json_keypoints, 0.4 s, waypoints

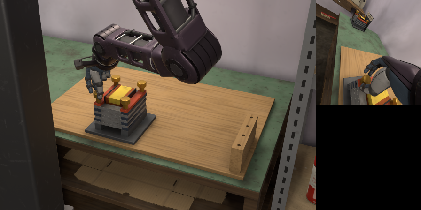R 344 -29 136, -1 0 -100, 78 62 -1, 27, tips 12 19 104, 22 58 105, 6 59 105, -9 36 47, -18 35 43. Base. Camera -607 -414 700, 84 19 -51, 23 -97 1
{"arm": {"points": [345.2, -28.2, 255.7, 326.0, -43.1, 135.8, 362.9, -13.9, 135.5], "thumb": [11.6, 19.0, 103.8], "index": [22.1, 57.9, 104.8], "middle": [5.7, 59.4, 104.7], "ring": [-8.5, 36.0, 47.4], "little": [-18.2, 35.0, 43.3]}, "base": [0.0, 0.0, 0.000]}

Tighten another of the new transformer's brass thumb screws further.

{"arm": {"points": [345.2, -28.5, 274.6, 322.3, -46.2, 154.8, 366.4, -11.4, 154.4], "thumb": [12.1, 15.1, 104.7], "index": [20.1, 63.9, 104.8], "middle": [5.7, 64.4, 104.7], "ring": [-8.4, 32.5, 53.8], "little": [-17.4, 33.1, 48.1]}, "base": [0.1, -0.1, 0.000]}
